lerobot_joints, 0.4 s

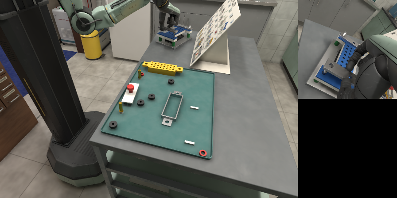R joints -36 9 106 19 -80 -27, 462 382 973, 2 4 -100, 41 91 5, 8, tips 23 37 129, 26 74 131, 8 54 76, -13 51 67. Torso joints 768. Camera 703 -604 1370, -24 70 -68, 94 34 1
{"j1.pos": -36.2, "j2.pos": 9.0, "j3.pos": 105.9, "j4.pos": 18.6, "j5.pos": -79.5, "j6.pos": -26.9, "grip.pos": 7, "thumb_x.pos": 22.7, "thumb_y.pos": 36.7, "thumb_z.pos": 128.6, "index_x.pos": 25.8, "index_y.pos": 73.9, "index_z.pos": 130.8, "middle_x.pos": 8.1, "middle_y.pos": 54.1, "middle_z.pos": 76.1, "ring_x.pos": -13.4, "ring_y.pos": 50.8, "ring_z.pos": 67.4, "t1.pos": 768.3}

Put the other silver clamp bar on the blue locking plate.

{"j1.pos": -36.2, "j2.pos": 8.4, "j3.pos": 105.2, "j4.pos": 18.6, "j5.pos": -77.9, "j6.pos": -27.3, "grip.pos": 0, "thumb_x.pos": 25.7, "thumb_y.pos": 51.7, "thumb_z.pos": 121.6, "index_x.pos": 27.2, "index_y.pos": 58.2, "index_z.pos": 122.3, "middle_x.pos": 8.1, "middle_y.pos": 54.2, "middle_z.pos": 76.1, "ring_x.pos": -13.4, "ring_y.pos": 51.8, "ring_z.pos": 67.4, "t1.pos": 768.3}
